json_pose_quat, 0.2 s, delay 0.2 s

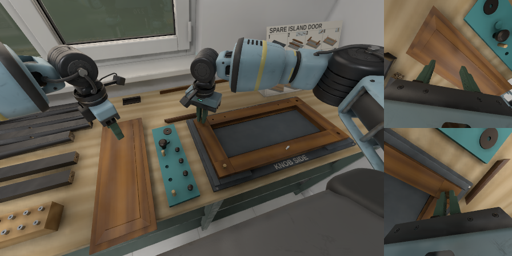R 566 -173 53, 1 0 -100, 71 71 0, 9. L 566 126 92, 0 -1 -100, -88 -48 0, 60. Base. Head -17 49. Camera 202 -23 444, 63 -19 -75, -29 -96 0
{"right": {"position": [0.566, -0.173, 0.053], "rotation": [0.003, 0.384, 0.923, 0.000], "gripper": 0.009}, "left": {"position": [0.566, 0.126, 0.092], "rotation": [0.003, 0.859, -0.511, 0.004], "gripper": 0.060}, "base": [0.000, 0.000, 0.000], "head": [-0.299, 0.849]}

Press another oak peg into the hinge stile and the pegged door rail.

{"right": {"position": [0.566, -0.174, 0.037], "rotation": [0.001, 0.383, 0.924, 0.000], "gripper": 0.000}, "left": {"position": [0.567, 0.126, 0.091], "rotation": [0.004, 0.859, -0.511, 0.003]}, "head": [-0.297, 0.849]}
